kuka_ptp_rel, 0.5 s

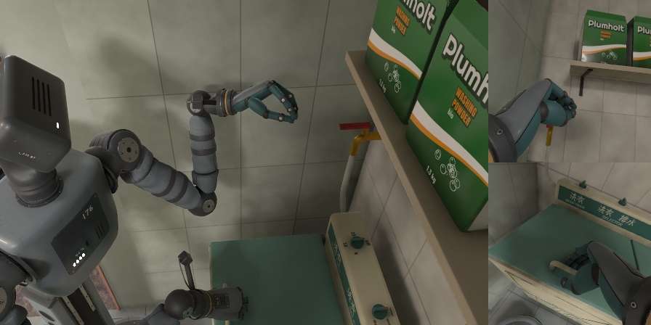R joints 30 11 -69 99 -158 59 -134, 338 144 840, -19 28 -94, 83 55 -1, 26, tips 15 26 125, 21 67 125, 4 68 125, -13 68 121, -27 70 109. L joints 31 18 63 139 48 -87 18, 379 410 1269, 94 -16 -31, -34 -61 -71, 0, tips 15 -41 124, 21 -51 126, 4 -49 125, -12 -51 122, -27 -53 109. Torso joints 785. Camera 585 -285 1881, -29 62 -73, 91 42 0

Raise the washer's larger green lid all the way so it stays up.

R: PTP_REL {A1 0.03, A2 0.21, A3 0.01, A4 0.45, A5 0.04, A6 0.25, A7 0.12}
R: GRIP(4.3)
R: SET_thumb({thumb_x 0.1, thumb_y 9.5, thumb_z 0.1})
R: SET_index({index_x 0.0, index_y -7.8, index_z 0.1})
R: SET_middle({middle_x 0.0, middle_y -7.8, middle_z 0.1})
R: SET_ring({ring_x 0.0, ring_y -6.2, ring_z 0.0})
R: SET_little({little_x -0.2, little_y -8.9, little_z 0.0})
L: GRIP(0.2)
